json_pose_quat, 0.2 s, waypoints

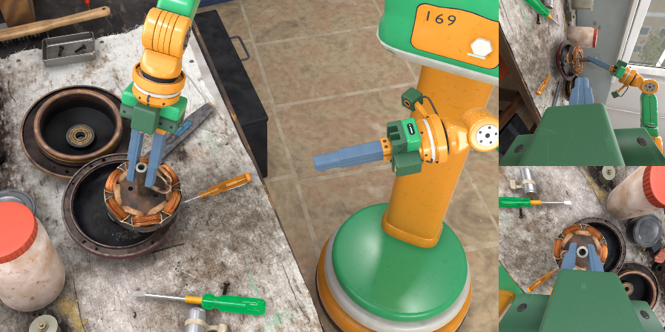R 490 -350 156, 36 -11 -93, 18 -97 19, 17. L 362 -117 167, 52 -83 -19, 23 -7 97, 0. Camera 907 64 856, -55 -31 -77, -45 89 -3
{"right": {"position": [0.490, -0.350, 0.156], "rotation": [0.078, 0.975, 0.106, 0.177], "gripper": 0.017}, "left": {"position": [0.362, -0.117, 0.167], "rotation": [0.625, 0.720, 0.272, 0.126], "gripper": 0.000}}

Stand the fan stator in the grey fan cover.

{"right": {"position": [0.495, -0.383, 0.156], "rotation": [0.087, 0.975, 0.104, 0.174], "gripper": 0.000}, "left": {"position": [0.361, -0.117, 0.167], "rotation": [0.626, 0.720, 0.272, 0.126]}}
